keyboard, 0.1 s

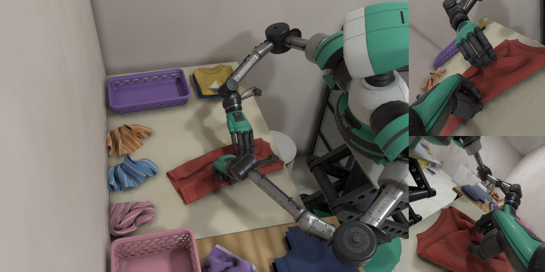R 144 974 940, 11 93 -35, 25 -37 -89, 34, tips 15 23 124, 21 71 125, 4 72 125, -13 72 121, -28 74 109. L 84 995 827, -3 100 5, 35 6 -94, 6, tips 15 -36 124, 21 -58 125, 4 -58 125, -12 -59 121, -28 -61 109. Base. Camera 1772, 0 69 72, 100 0 0

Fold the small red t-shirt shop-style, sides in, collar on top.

R> a1 f1 s1 x3 thumb 0 4 -1 ring 0 -5 0 little 0 -4 0 L> middle 0 -2 -1
